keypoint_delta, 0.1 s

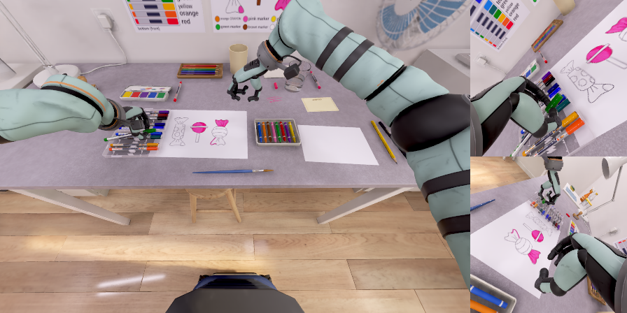R 26 292 387, 0 100 -1, -99 0 13, 11, tips 14 23 90, 14 56 92, 5 37 62. L -256 344 308, 2 100 0, 9 0 -100, 2, tips 17 -28 91, 15 -47 91, 6 -38 52. Base. Head 0 33. Camera 390, 0 83 55, 100 0 0

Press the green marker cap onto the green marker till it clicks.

R500500500496500501505500500t500500500i501501500m500500500 L494501501499499505499499495t501492497i501505497m500500500 B500500500
